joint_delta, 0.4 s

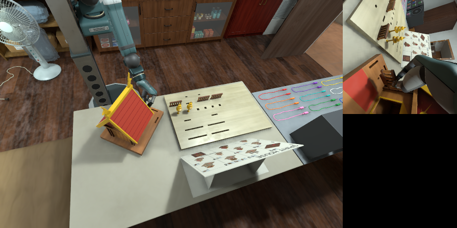R joints 80 53 94 -18 -47, 161 -669 912, -37 -43 -82, 72 -70 4, 0, tips 17 36 125, 17 54 126, 7 45 62. Torso joints 706. Base. Camera 30 -1140 1588, 28 47 -84, 91 -41 8

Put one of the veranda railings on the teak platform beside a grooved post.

R483583344577501500t500510497i501489496m500500500 B500500500
